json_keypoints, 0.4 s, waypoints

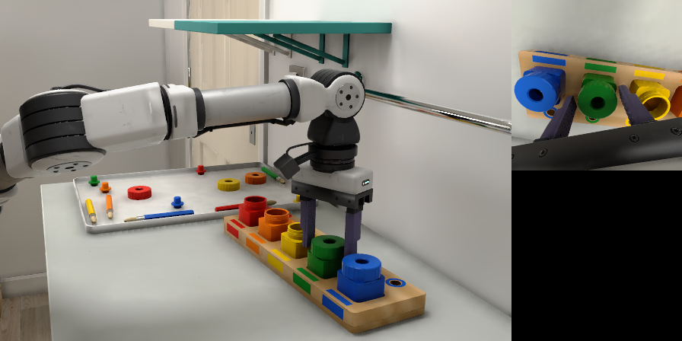R 750 -315 73, 0 0 -100, -45 89 0, 64. Base. Camera 355 -1025 402, 35 90 -26, 93 -36 1
{"arm": {"points": [750.2, -315.3, 193.5, 769.4, -352.8, 73.5, 731.2, -278.0, 73.4]}, "base": [0.0, 0.0, 0.000]}

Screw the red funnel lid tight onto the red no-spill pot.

{"arm": {"points": [750.2, -315.3, 204.8, 769.4, -352.8, 84.9, 731.4, -277.9, 84.7]}, "base": [-0.1, -0.2, 0.000]}
